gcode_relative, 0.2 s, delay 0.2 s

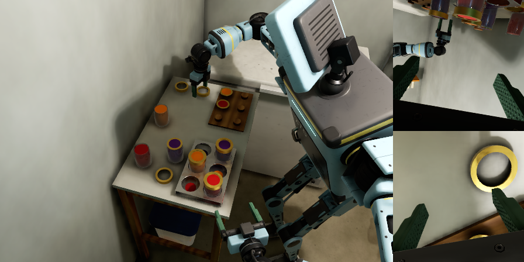R 373 -521 72, 0 -1 -100, -74 -68 1, 86. L 443 198 194, 2 -98 -20, 100 2 0, 100. Base. Camera 666 602 1054, -16 -65 -74, -97 23 1

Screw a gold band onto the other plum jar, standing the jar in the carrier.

T1 G91 G1 X-7.1 Y-11.8 Z-8.2 A0.2 B-0.1 C1.0 S85.8
